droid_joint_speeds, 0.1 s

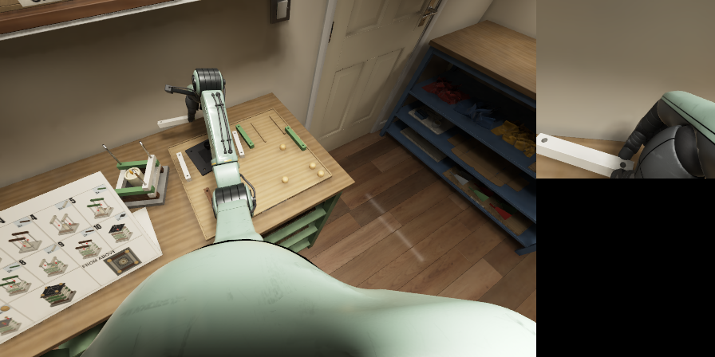R joints 5 42 82 15 -85 16, 819 36 127, 5 38 -92, 99 -16 -1, 2, tips 20 44 148, 21 75 150, 8 55 76, -14 52 68. Torso joints 582. Base. Camera 97 -23 700, 52 -18 -83, -33 -95 0

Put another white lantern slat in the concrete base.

[-0.07, 0.19, -0.30, 0.41, -0.07, -0.54, 1.00, 0.000, 0.000, 0.000, 0.000, 0.000, 0.000, 0.000, 0.000, 0.000, 0.000, 0.000, 0.000, 0.000, 0.000, 0.000, 0.00]
